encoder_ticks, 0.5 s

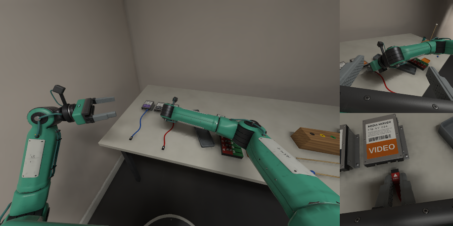R joints 71 10 -85 79 -150 82 83, 741 10 26, 66 -13 -74, -19 -98 0, 13. L joints 14 38 15 125 -75 68 -30, 505 262 284, 44 -90 -7, -90 -44 4, 110. Torso joints 547. Camera 140 6 567, 76 3 -65, 5 -100 0
2858,2163,1085,2947,337,2976,2997,13,2210,2478,2224,3466,1194,2819,1712,110,547

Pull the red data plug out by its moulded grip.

2893,2171,1115,2981,379,3022,2978,0,2209,2478,2224,3466,1194,2819,1712,110,547
